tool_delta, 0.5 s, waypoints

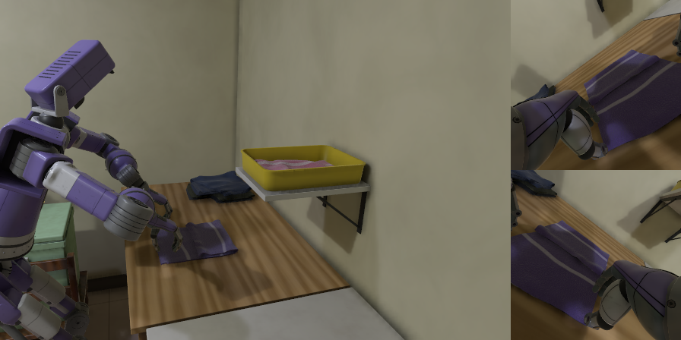R -288 673 1184, 0 100 -1, 94 0 35, 40, tips 15 19 125, 21 75 125, 4 74 125, -13 75 122. L -368 675 1404, 0 100 0, -93 0 -36, 40, tips 15 -19 125, 21 -75 126, 4 -75 125, -13 -75 122. Base. Camera 731, 1 30 95, 100 -4 0

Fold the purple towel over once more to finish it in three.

R499496540499501499499t500500500i500500500m500500500r500500500 L501501536500501504501t500500500i500500500m500500500r500500500 B500500500
